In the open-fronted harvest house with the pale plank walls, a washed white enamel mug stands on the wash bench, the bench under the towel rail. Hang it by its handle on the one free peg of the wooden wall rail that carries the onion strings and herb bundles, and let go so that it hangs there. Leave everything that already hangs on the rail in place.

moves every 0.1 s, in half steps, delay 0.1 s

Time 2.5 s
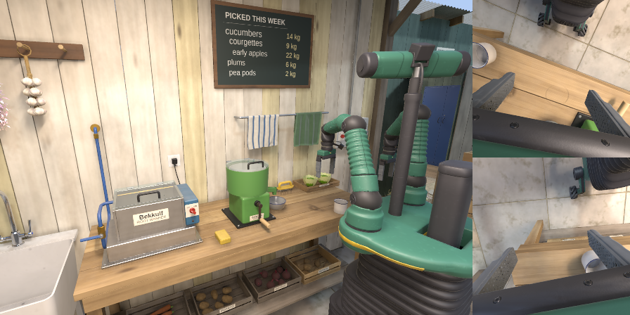C514 R728627600500600499416500446110e711524532 L628615584500600500416500446110e626533507

R500496496 L500498496
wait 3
R498498498 L498496498
hold
hold
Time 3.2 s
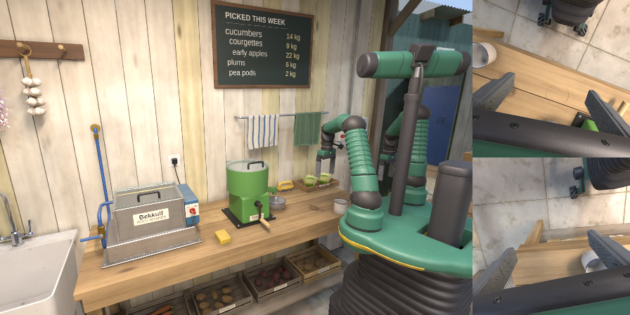C514 R728627600500600499416500446110e711524532 L628615584500600500416500446110e626533507

L500502500502496496500
R500496496 L500512506502488490500
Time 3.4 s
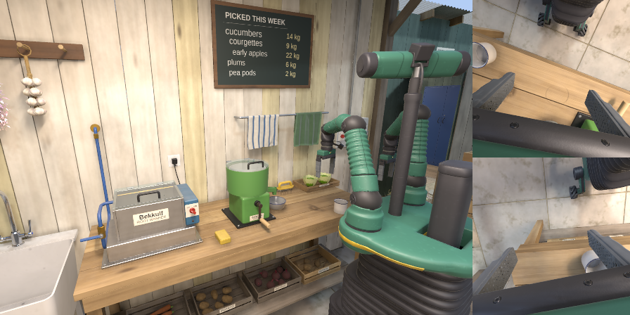C514 R728627600500600499416500446110e711524532 L628615584501600500417501445110e625533507

L501522512505480484500
L505530520505474480500
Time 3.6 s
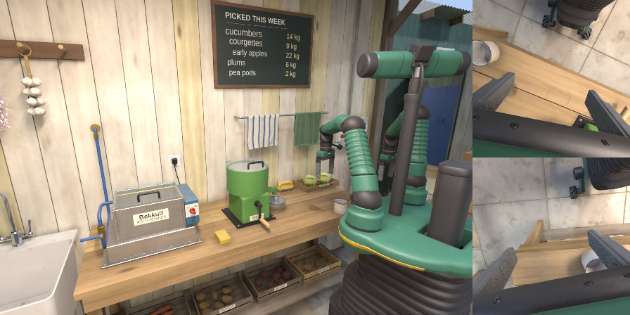C514 R728627600500600500416500446110e711524532 L628617585505600501419504441110e625534507

L509534522503470478500
L515534525503468478500
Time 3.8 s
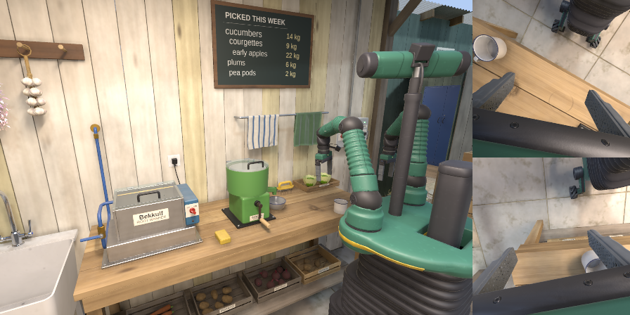C514 R728627600500600500416500446110e711524532 L629621588512599503426511433110e624535509

L521534525503468478500
L523532525503468480500
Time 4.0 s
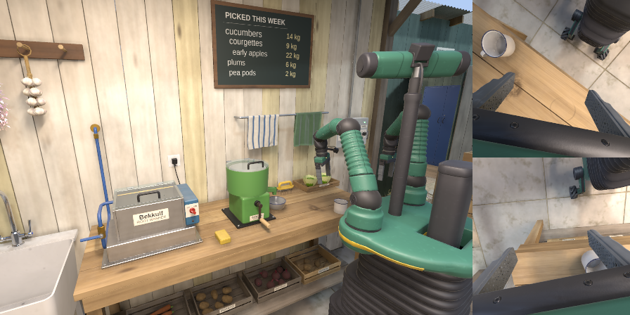C514 R728627600500600499416500446110e711524532 L631625591520598505436517425110e622536511

L527532523501468480500
L531532523499468480500
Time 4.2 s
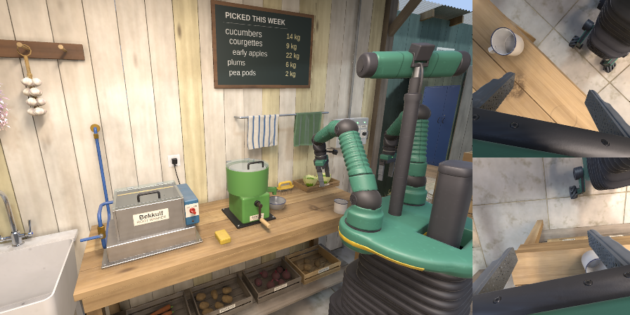C514 R728627600500600499416500446110e711524532 L634629594527596509450522416110e621538514

L535534526499468480500
L537532528499468480500
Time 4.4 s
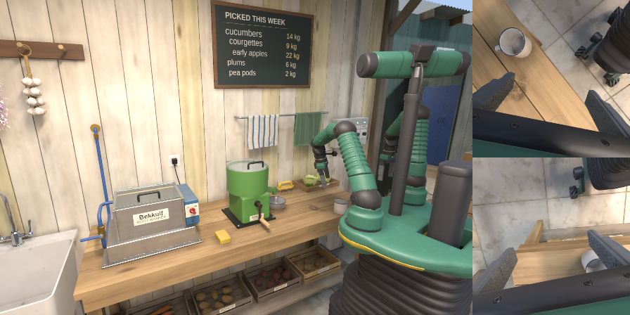C514 R728627600500600500416500446110e711524532 L638634597533594511462524411110e620540517

L539530526499468482500
L539530526497466482500
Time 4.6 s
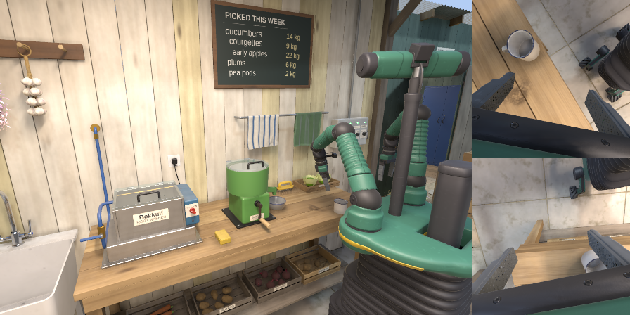C514 R728627600500600499416500446110e711524532 L641636600537592514472525407110e620542518

L543530526497466482500
L543530528497466482500
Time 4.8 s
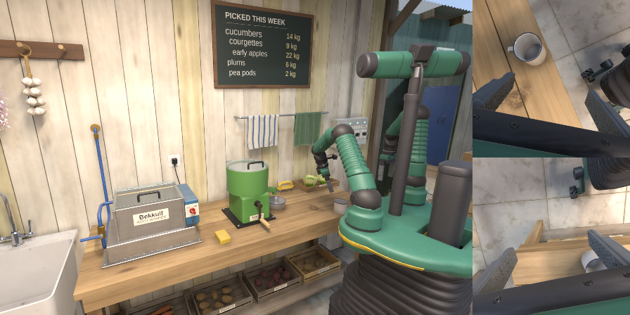C514 R728627600500600500416500446110e711524532 L646640603541590517486525404110e620543520

L545530528497466484500
L545528528497466484500
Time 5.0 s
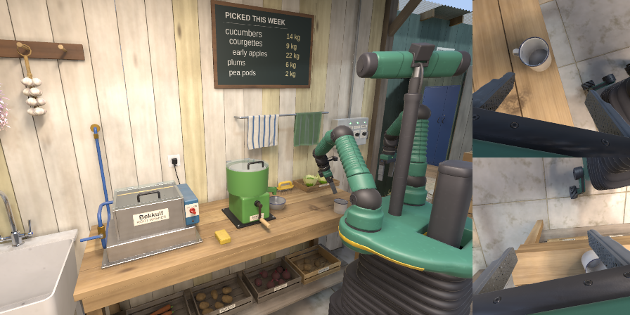C514 R728627600500600500416500446110e711524532 L651644606544587521500523403110e621546522

L545528526495466484500
L545528526495466484500
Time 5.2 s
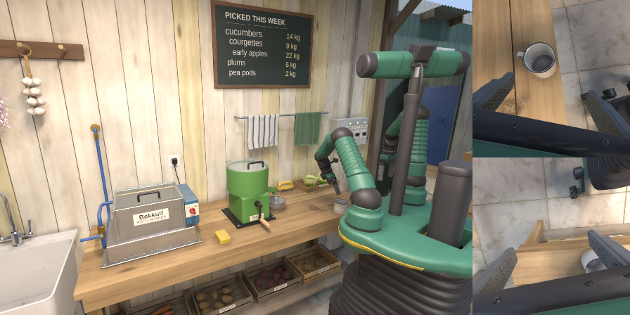C514 R728627600500600499416500446110e711524532 L656647609546585525513521403110e622548525

L543526528497466486500e503522520
L541526528497466486500e501524520
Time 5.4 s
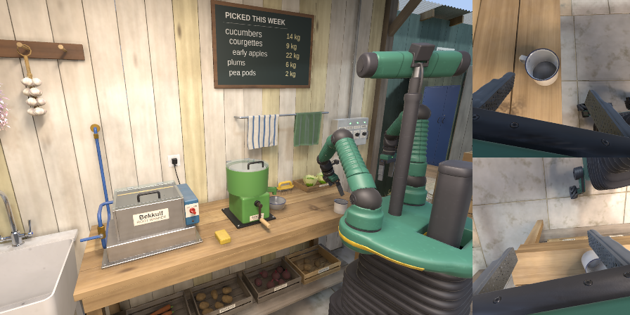C514 R728627600500600500416500446110e711524532 L661651612548583528527517405110e623550527

L541526526495466486500e501526520
L539526526495466486500e501526520
